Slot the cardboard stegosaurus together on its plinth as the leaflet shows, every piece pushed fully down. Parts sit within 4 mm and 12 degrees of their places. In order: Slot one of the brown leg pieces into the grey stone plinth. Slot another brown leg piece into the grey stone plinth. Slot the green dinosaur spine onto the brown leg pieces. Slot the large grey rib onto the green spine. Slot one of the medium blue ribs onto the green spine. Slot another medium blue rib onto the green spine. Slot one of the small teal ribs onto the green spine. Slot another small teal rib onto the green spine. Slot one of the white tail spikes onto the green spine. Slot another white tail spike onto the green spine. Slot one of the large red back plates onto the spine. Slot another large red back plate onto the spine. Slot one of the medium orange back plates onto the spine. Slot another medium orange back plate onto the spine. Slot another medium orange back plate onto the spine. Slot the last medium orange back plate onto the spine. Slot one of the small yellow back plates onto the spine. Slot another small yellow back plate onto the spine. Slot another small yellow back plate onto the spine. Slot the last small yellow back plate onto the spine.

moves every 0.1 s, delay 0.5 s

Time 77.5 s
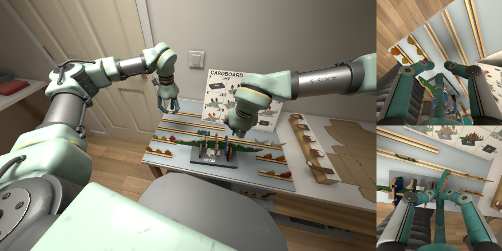C548 R549596331515594532591500458001t500489645i505505643m494506644e600516285 L479601367500600500521500598024t500520647i517490646m483490647e415548337

R501513495
hold
R500501499
hold
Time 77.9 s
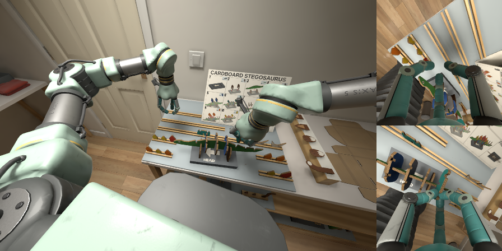C548 R552597323506594534598500482001t500490645i504505643m494506644e609516278 L479601367500600500521500598024t500520647i517490646m483490647e415548337

L500498498
hold
R500499499502503500500
R499500499504506500500
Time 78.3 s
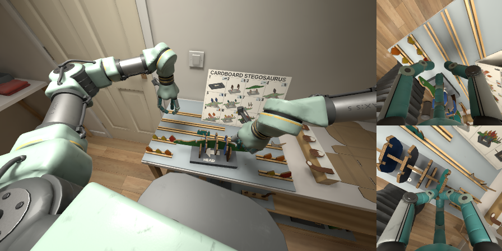C548 R553602320504594534599501487001t500489645i504505643m494506644e611520278 L478601367500600500521500598024t500520647i517490646m483490647e414548337

R499502499504506500500
R500504499
R500505499
R500505499
R500506498
